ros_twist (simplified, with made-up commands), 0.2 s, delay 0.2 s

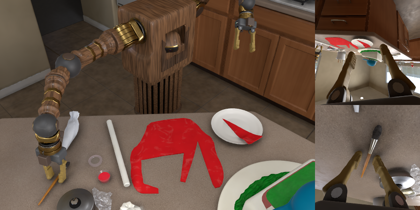R 326 -797 18, 7 -14 -99, 90 43 0, 30. L 443 119 176, 45 -58 -68, 58 77 -27, 64. Camera 1001 -973 845, -54 53 -65, 71 71 -1

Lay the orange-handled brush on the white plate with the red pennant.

right_twist: {linear: {x: 0.004, y: -0.002, z: -0.003}, angular: {x: 0.00, y: 0.00, z: 0.00}}
right_gripper: {position: 0.016}
left_twist: {linear: {x: 0.000, y: 0.000, z: 0.000}, angular: {x: 0.00, y: 0.00, z: 0.00}}
left_gripper: {position: 0.064}
